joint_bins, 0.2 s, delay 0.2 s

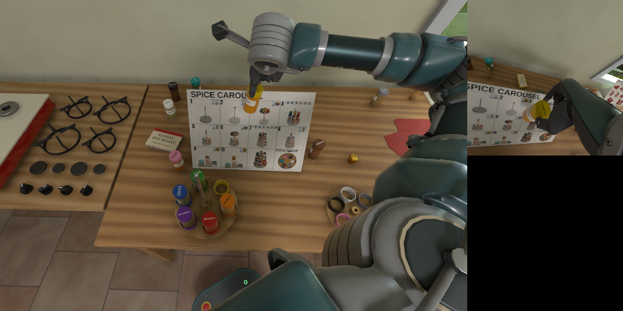R joints 92 74 -92 124 -128 89 -75, 501 -318 348, 14 10 -99, 62 -79 1, 23, tips 15 20 124, 15 71 125, 7 45 63, -10 43 56, -22 42 50. Torso joints 815. Base. Head -29 57. Camera 114 -39 743, 47 -26 -84, -48 -88 0

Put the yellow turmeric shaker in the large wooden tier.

119 117 117 142 112 129 137 21 128 128 128 128 128 128 128 128 128 128 128 128 128 128 128 127 128 128 128 128 128
